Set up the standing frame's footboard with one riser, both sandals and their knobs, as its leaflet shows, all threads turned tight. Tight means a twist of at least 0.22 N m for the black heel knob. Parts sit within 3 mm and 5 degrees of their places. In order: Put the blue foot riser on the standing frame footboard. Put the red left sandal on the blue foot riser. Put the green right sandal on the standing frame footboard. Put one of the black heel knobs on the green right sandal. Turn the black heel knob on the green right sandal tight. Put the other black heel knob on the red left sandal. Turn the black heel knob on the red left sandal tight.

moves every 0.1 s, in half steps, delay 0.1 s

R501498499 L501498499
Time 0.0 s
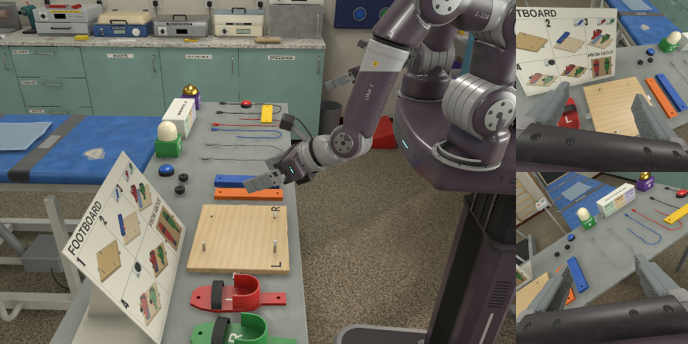C529 R563608605418548531543516589094e613514568 L500611452426555539545497589094e570516435

R493504496500498500500 L500504492499500499500
R479512491500494497495e485502519 L497512480498498496500e499502499
R460522481498486493500e471506522 L494524463496496493500e487512485
R444530472498482490495e461512518 L490534446494494489500e478516476
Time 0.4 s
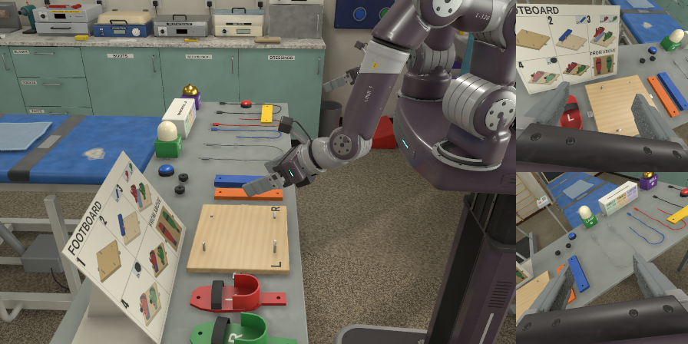C529 R558610604418550527539516591089e610515571 L499613448427557537543498590094e569517433

R427540463501478487500 L489548431493492485500e470520465
R411550457501474484496 L488560417490492482500
R404558453502472483500 L488570414488492480500
R403562451502474483500 L490574418488492480500
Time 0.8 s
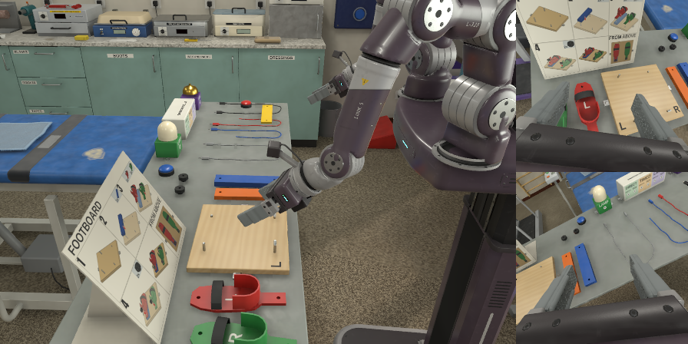C529 R541621596420559513524512596080e596520572 L497625432433568530539498592094e562523425

R406568454502478483500 L494570431490494482500
R408574457504482482497 L497560442493494485500
R413580458504486482500 L499544458494496489500
R416582461504488482500 L499528472496496493500
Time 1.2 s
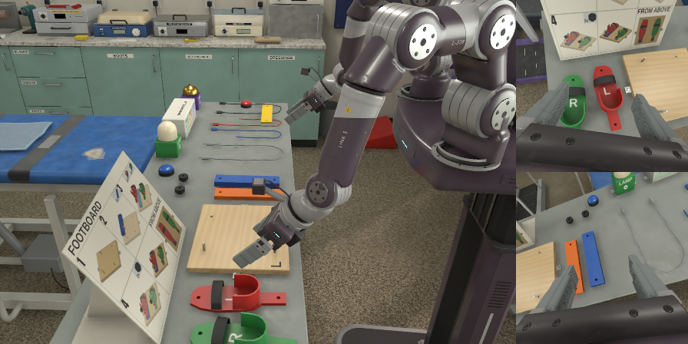C529 R521636587427569504512508599077e579531571 L495638420440576524536499593094e556531419

R420584462505490480500 L501516484496498496500
R420586465507492481500
R426584468507494484500 L501498499
R433580469507496484500
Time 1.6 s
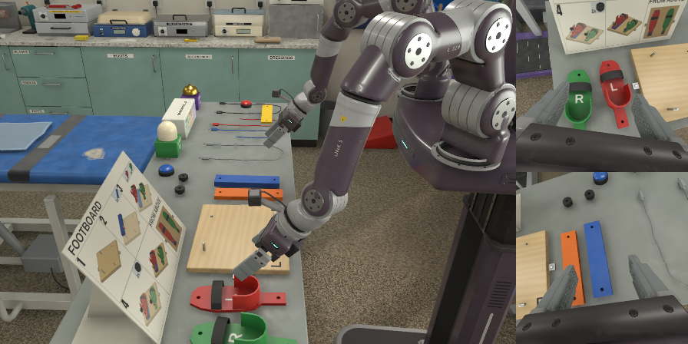C529 R503654580437578502506503600077e564545566 L495641418441578522535500594094e555532418

R443572476505498489500
R451562481504498493500
R466550489
R480536498
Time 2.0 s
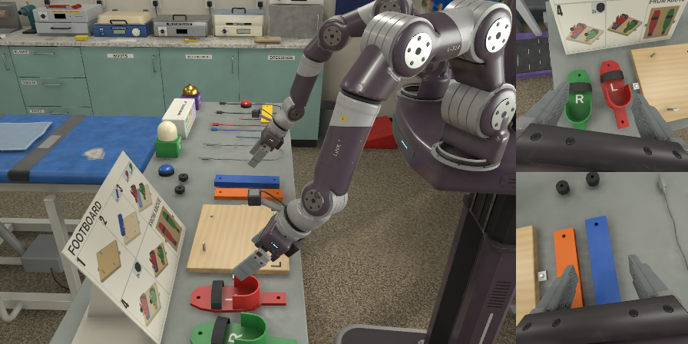C529 R493668576442582503505500600077e555559562 L495641418441578522535500594094e555532418

R493520502
R499506501
hold
hold
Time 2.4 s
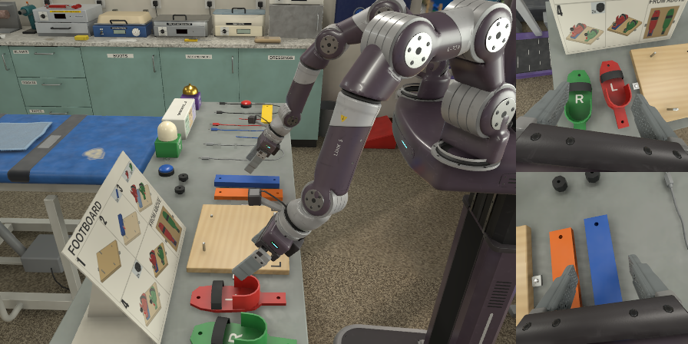C529 R492671576442581503505500600077e554562562 L495641418441578522535500594094e555532418

hold
hold
hold
R504498501 L503496500
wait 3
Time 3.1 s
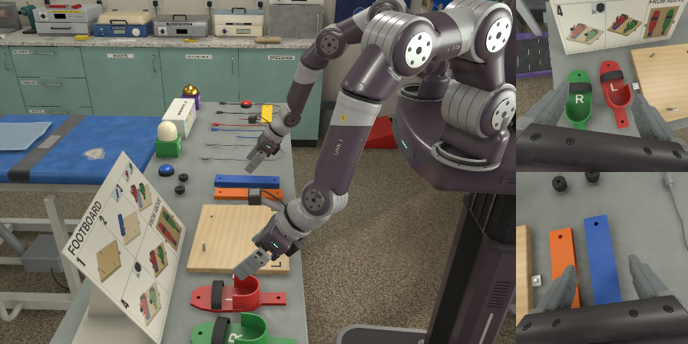C529 R492671576442581503505500600077e555562562 L495640418441578522535500594094e555532418

R496510499
R489524497
R483538498
R479546499
